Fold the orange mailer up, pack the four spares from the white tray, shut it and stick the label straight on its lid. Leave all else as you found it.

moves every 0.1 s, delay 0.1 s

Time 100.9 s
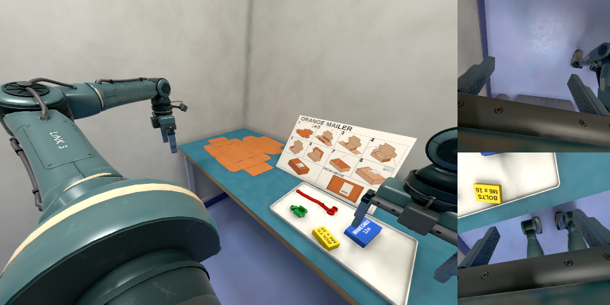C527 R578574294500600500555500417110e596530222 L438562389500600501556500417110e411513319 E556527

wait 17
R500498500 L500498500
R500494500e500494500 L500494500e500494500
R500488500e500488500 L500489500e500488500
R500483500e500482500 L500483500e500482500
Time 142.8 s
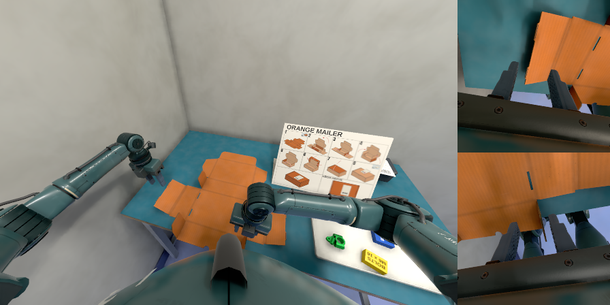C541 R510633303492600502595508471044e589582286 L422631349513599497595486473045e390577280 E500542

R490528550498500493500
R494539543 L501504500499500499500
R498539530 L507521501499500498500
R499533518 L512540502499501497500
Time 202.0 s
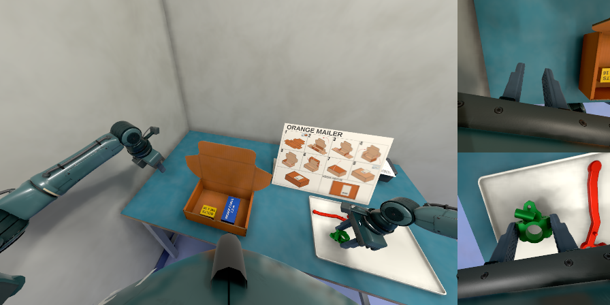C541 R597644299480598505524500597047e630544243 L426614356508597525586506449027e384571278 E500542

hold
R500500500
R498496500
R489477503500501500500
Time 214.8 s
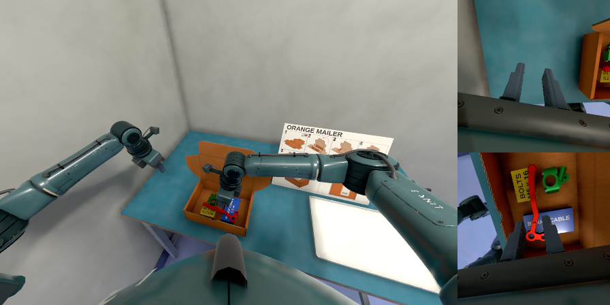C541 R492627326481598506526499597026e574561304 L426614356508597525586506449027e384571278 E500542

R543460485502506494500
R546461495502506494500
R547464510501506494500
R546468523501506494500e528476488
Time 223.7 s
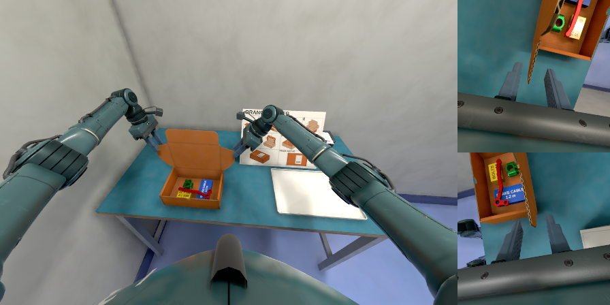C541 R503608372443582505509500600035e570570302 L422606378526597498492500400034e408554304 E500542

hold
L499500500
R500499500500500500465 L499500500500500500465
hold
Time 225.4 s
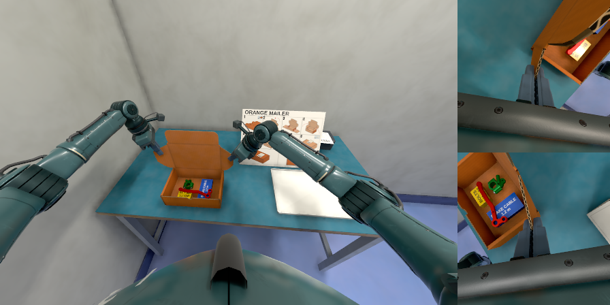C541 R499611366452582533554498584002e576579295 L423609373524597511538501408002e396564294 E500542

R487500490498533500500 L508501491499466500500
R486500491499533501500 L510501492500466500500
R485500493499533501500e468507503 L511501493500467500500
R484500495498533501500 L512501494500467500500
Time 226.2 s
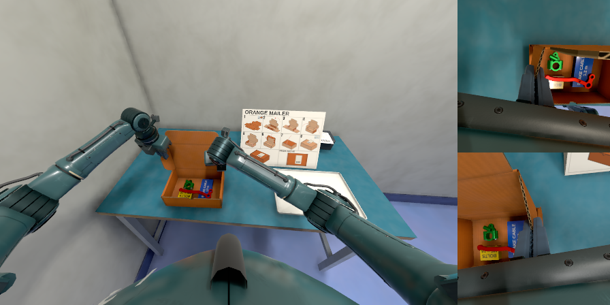C541 R489611361500581558600499501002e553586294 L430609367505597526598500480002e393571288 E500542

R489500499499516501500 L509501499501483500500
R492503495504507501500 L506503495506491499500
R495506490510500500500 L503506490511499499500
R496509486515497499500 L501508486516503499500
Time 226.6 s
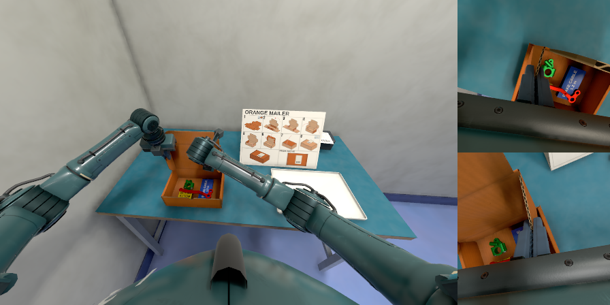C541 R486612360515579559597500475002e542585294 L433610366499596529600499507002e395573288 E500542

R497511484517496499500e515515489 L501510485518504499500e474508465
R497513484519496498500e515514489 L501513484520504499500
R497515484520496497500 L501515484521504499500
R497516485520495496500 L500517484521504499500
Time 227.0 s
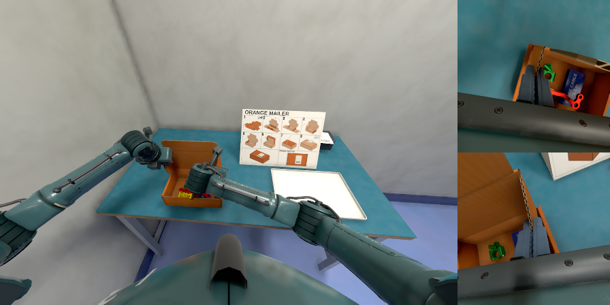C541 R486616355515562577597504478002e548591289 L432613360501585553600497504002e384576274 E500542

R497517487520494496500 L500517485520505500500
R498519488520494495500 L500519486521506500500
R498519489520495495500 L500520488521505500500
R497519491519496495500e496506492 L501520489520505500500
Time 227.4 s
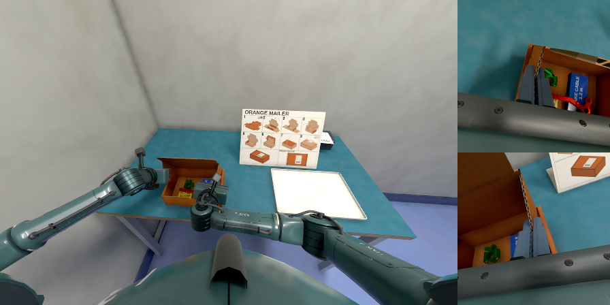C541 R486623349513534593599505485002e552597284 L431619355503564577600497498002e377580258 E500542

R497518494517496495500 L501518491517504501500
R497511496510497496500 L502513494510503500500
hold
R496500500
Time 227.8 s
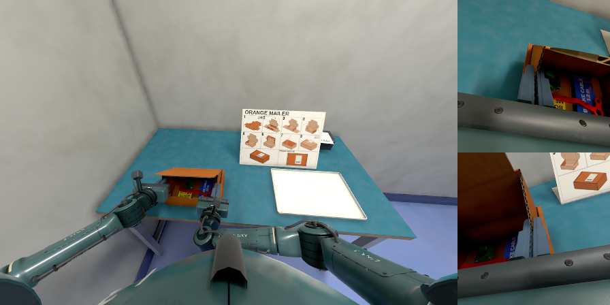C541 R486630346511510599599503489002e550600280 L430625351506543590600499494002e379587246 E500542

hold
L503503499499502500522
R496500501
hold
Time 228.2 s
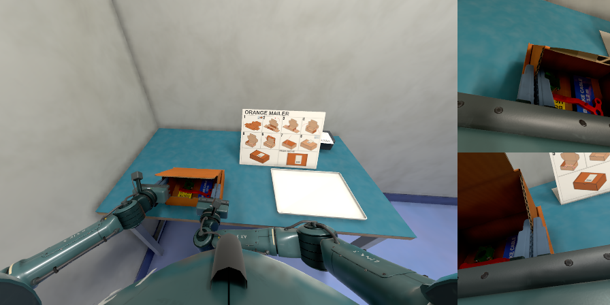C541 R486630346511510599599503489002e549600280 L430626351506543590600498494008e379587245 E500542

R498500501500499499500 L499501500500501501500
L499501500
hold
L500499498
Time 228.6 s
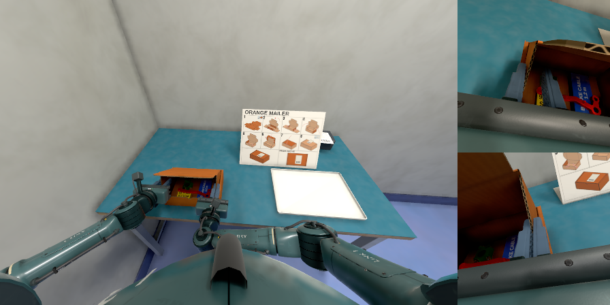C541 R485629346510511599599502490002e549599280 L431626351507544590600499493024e379587245 E500542

L501493485500499500500
L499486473499499501500
L483485478493502505500
L465487493487506510540
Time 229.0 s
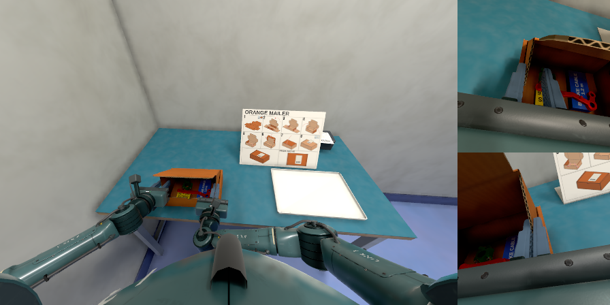C541 R485629346509511599600503491002e550599280 L431624347506544590600499493024e377584242 E500542

L456489507483510514540
L459488513482514516540
L471483514483518518537
L487480511484521518500
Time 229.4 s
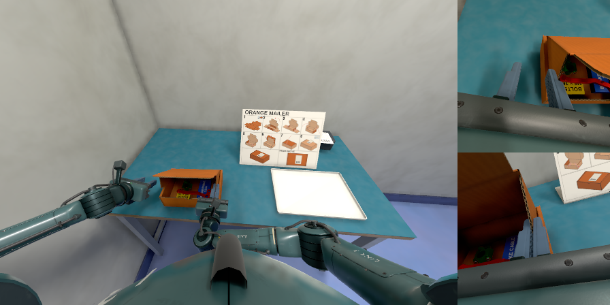C541 R485629346509511599600502491002e550599280 L415618346507563577597515479042e366563247 E500542

L499478509484523518500
L504478508484525518500
L505477507485526518500
L505477507485526517500
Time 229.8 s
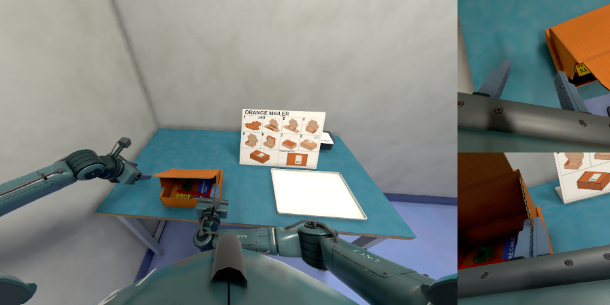C541 R485629346509511599600502491002e550599280 L413609350510581558578529445070e366557256 E500542

L508477506486526517500
L512479504486526516500
L523482500487527515500
L536484497487528513500
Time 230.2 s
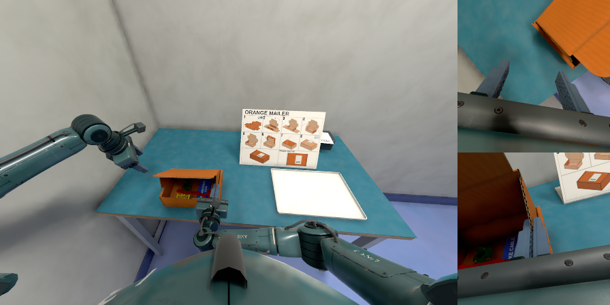C541 R485629346509511599600502491002e550599280 L416599352507593536545530416070e372558270 E500542

L550489492488529511500
L558493489489527509500
L563502490492520506500e535502536
L562510493496510503500
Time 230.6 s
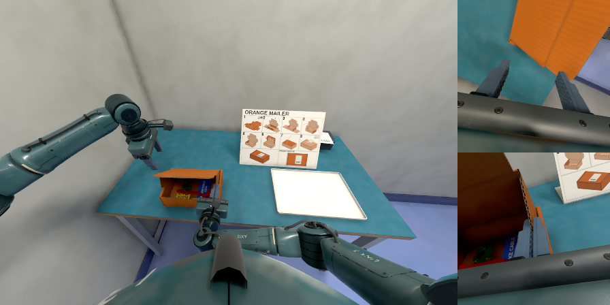C541 R485630346509511599600502491002e550599280 L435594349502598518503518402070e384558286 E500542

L541510496
L517505499
L501501501500500499500
hold
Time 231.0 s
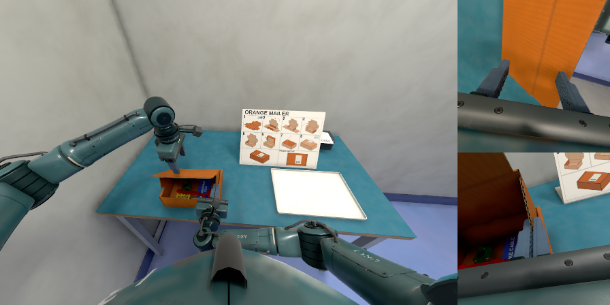C541 R485630346508511599600502491002e550599280 L453597347500599514494514401070e394560295 E500542

hold
L499500500
hold
L498503499500499500500
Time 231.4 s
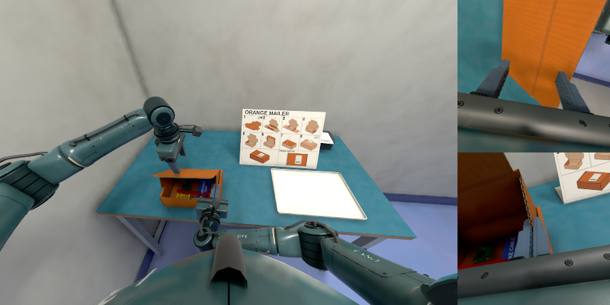C541 R485630346509511599600502491002e550599281 L453597347501599514493514401070e394560295 E500542

L495510496500498500500
L493517493501498500500
L495523489503499500500
L498526488504499500500
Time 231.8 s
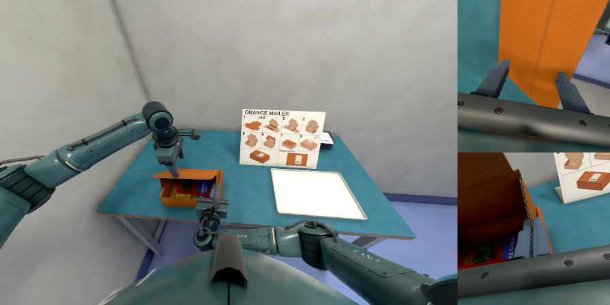C541 R485630346508511599600502491002e550599281 L451601346501599514495514401070e392561293 E500542

L498530491504500500500
L499528496506500500500
L499522501508500500500
L500517503509500500496
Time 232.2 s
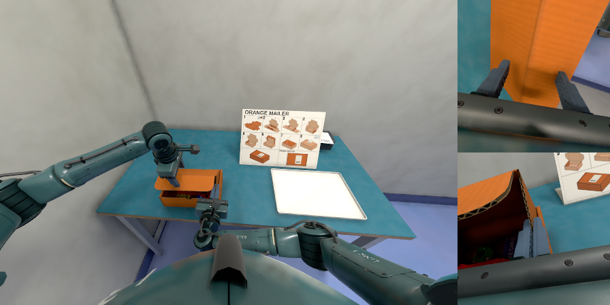C541 R485630346508509599600502491002e550599280 L450611343501598521496521402069e389566288 E500542

L500516505509500500500
L500516508504500500493
L499517511492500501500
L500515511486500501500
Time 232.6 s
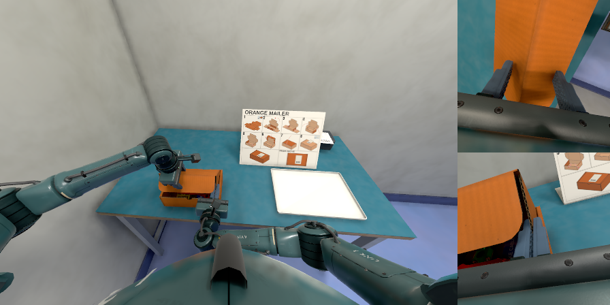C541 R485630346508510599600502491002e550599281 L450616345501595532496532405060e388568285 E500542

L500509507
L500505503498501500500
hold
hold
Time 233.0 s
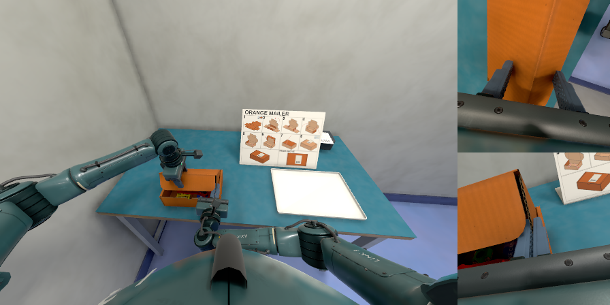C541 R485630346509510599600502491002e550599281 L451619347501598519496519402061e392569289 E500542

R500500500500501499522
hold
R499500500500501500500
hold
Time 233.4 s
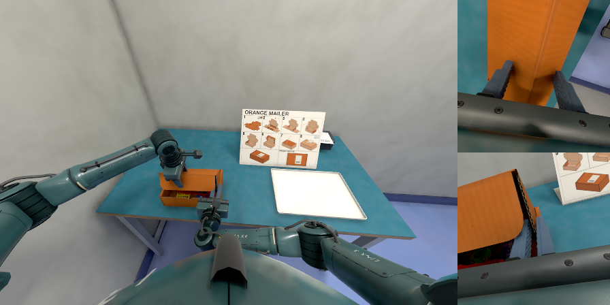C541 R486630346509510599600501490014e550599281 L450619348501598519496519402060e392569289 E500542

hold
hold
hold
hold
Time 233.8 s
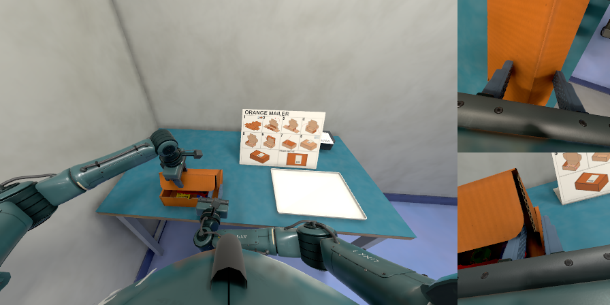C541 R485630346510510599599501490024e549599281 L450619347501598519496519402060e392569289 E500542

R498498493
R497497478
R503495466
R517495465e522506492
R535497473499500499500e537502496
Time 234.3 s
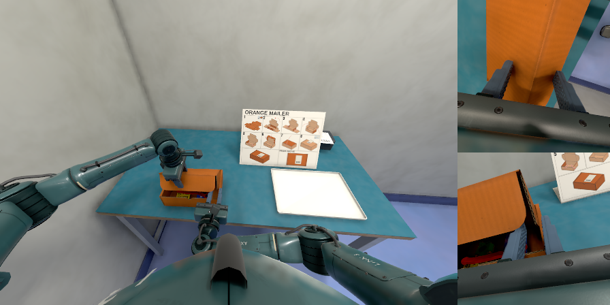C541 R485629339510510599600501490024e551601278 L451619347501598519496519402061e392569289 E500542

R550498483499500497500e551496497
R557497495497498492506e558488501 L500505500503500500500
R557494511494495484500e559477508 L500509497509500500500
R552491524492493477500e556468513 L500514495515500500500
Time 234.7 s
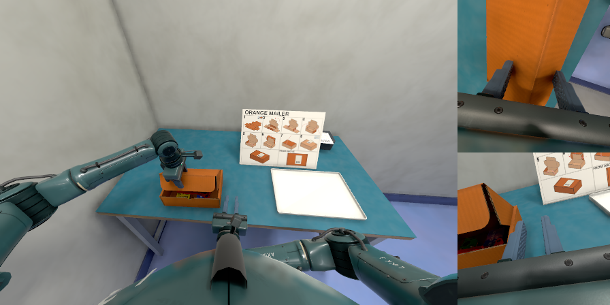C541 R503627330509512599600496492025e570600277 L450620347501598521496521402060e392569288 E500542

R546489531491492473500e548463514 L500518494518500499500
R544488534490492471500e543459513 L500520494519500499500
R543488535490491471500e538457510 L500520494519500499500
R543489534490491471500e534456507 L500516496510500499500
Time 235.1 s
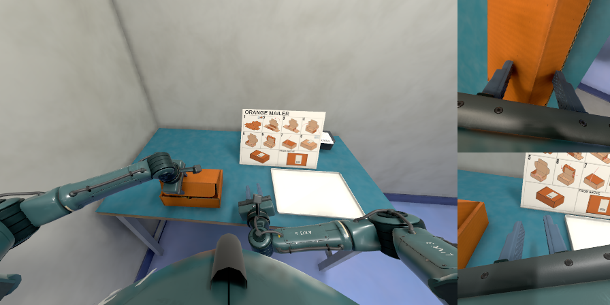C541 R524622341504522597592461505030e591585282 L450626345501591542496542410060e387573281 E500542

R542489533490491471500e530458504 L500511496492500500500
R543489535490491471500e525459503 L500510493479500501523
R543489535490492471500e521460502 L499512487475500501500
R543489535490492471500e517462501 L499514484477501501500
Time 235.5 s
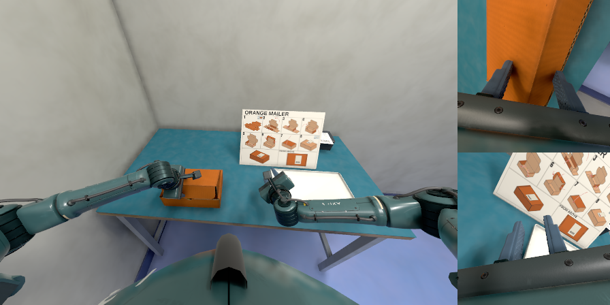C541 R542618356504535594567429524030e604567284 L450628344502591542497542409064e386573280 E500542

R543489534490491471500e513465501 L499516487479501501500
R544489534490491471500e509466502 L500520490481500501500
R544489534490492471500 L500526490483500501500
R536490529491493476500 L499531489484501501500
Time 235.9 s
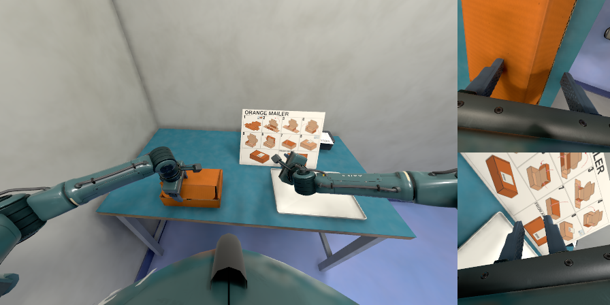C541 R560613369509545589530414541030e610552285 L450627342501597523496523403086e389572285 E500542

R519496517 L499535488
R504500506498499496500 L499538487
L499542486
L499543486
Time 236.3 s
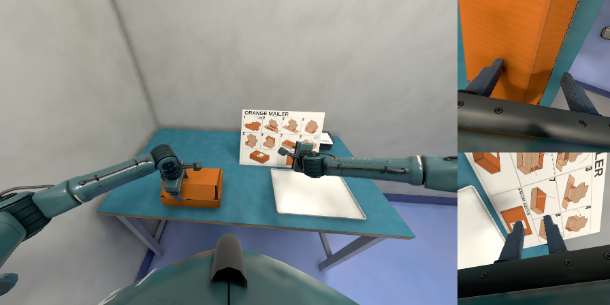C541 R570610377514550586508413549030e610546286 L450628343501598522497522402086e390572286 E500542

hold
R499504504 L499503504499500500500
hold
L500503504
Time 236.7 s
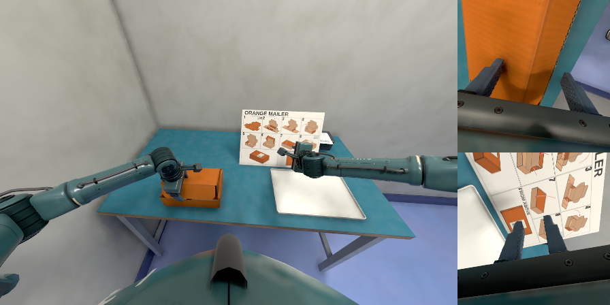C541 R570610376514550585508413549030e610546286 L450627342501596527497527404085e389572284 E500542

R501497499
hold
hold
L501495502499501500495
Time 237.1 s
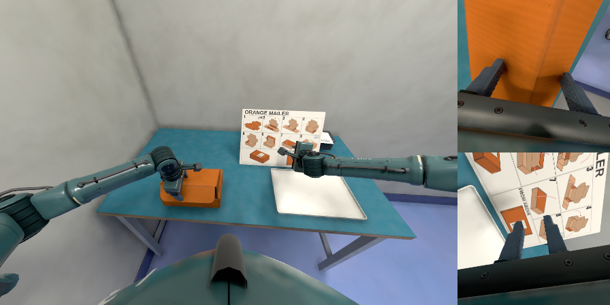C541 R570610376514550585508413549030e611546285 L450628343501597524497524403085e390572284 E500542

L501490505500501500485
L501486507501500500500
L501487506502500500500
L501491505
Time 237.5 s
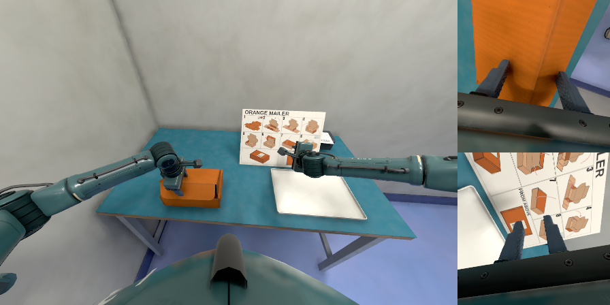C541 R570610376514550585508413549030e611546285 L450625344501597523496523403070e390571286 E500542

hold
hold
hold
L500503501495500500491
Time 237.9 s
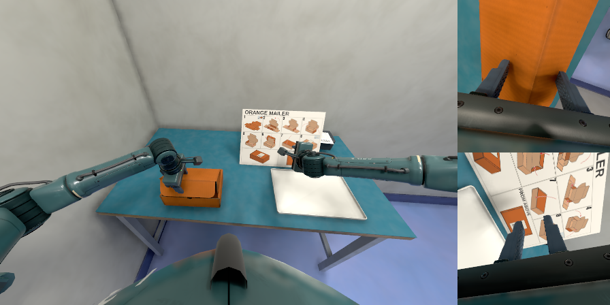C541 R570610376514550585508413549030e610546285 L451622345501597524496524403070e390570286 E500542

L500505500490500500485
L500505502496500500500
L500505502506500500490
L500504503511500500500
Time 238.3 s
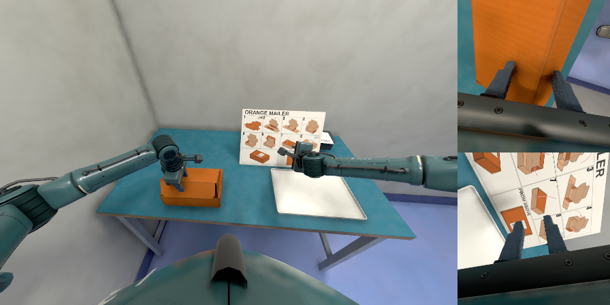C541 R570610376514550585508413549030e610546285 L451623345501598518496518402052e392570288 E500542

L500504503511500500493
L500503504509500499495
L500503503507500499500
hold
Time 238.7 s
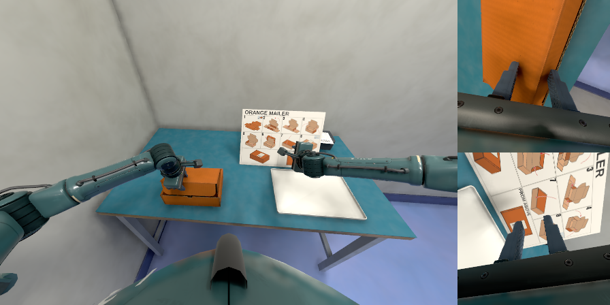C541 R570610376514550585508413549030e610546285 L451624346502595531496531405044e390571285 E500542

hold
hold
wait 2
L500502503502500500496
L500502503504500500492
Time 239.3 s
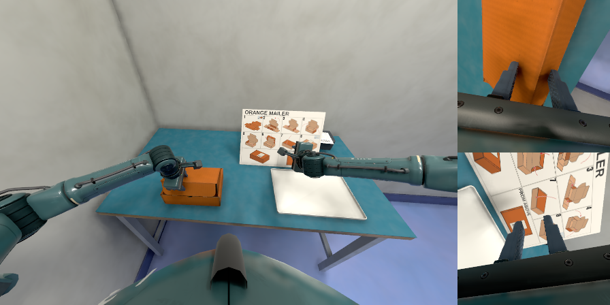C541 R570610376514550585508413549030e610546285 L451624346502594533496533406045e389572284 E500542

L500504503505500500500
L500505501505500500500
L500506500505500500500
L500506499504500500500
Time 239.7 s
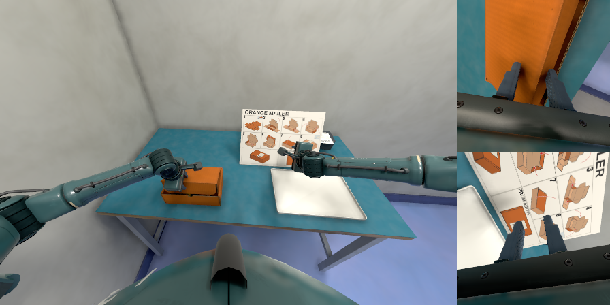C541 R570610376514550585508413549030e610546285 L451625347502592539496539408038e388572283 E500542

L500505500
hold
hold
L500507500505500500500
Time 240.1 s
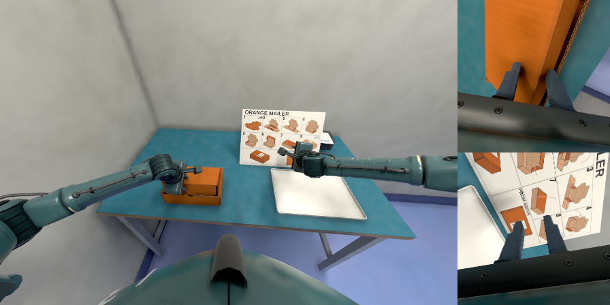C541 R570610376514550585508413549030e610546285 L451626347502591542496542409038e388573282 E500542

L500512498508500499514
L500512493497500500500
L499509490484500501528
L500507490479500501500
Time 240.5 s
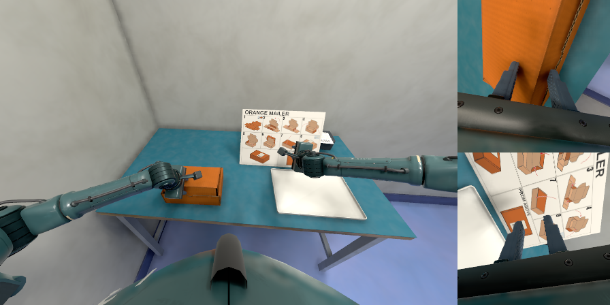C541 R570610376514550585508413549030e611546285 L451630345502589545496545411048e387575280 E500542

L500508488479500501524
L500508488482500501500
L500509489484500500509
L499510491488500500500
